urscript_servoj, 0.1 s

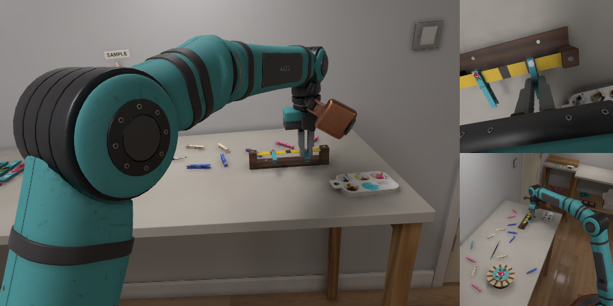R joints 13 24 73 0 83 149, 878 -187 51, 0 0 -100, 32 -95 0, 9. Camera 130 -291 386, 84 36 -40, 36 -93 -9
servoj([0.2230, 0.4237, 1.2727, -0.0050, 1.4431, 2.5943])
rq_move(234)

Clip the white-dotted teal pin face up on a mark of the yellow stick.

servoj([0.2220, 0.4214, 1.2770, -0.0022, 1.4301, 2.5949])
rq_move(185)
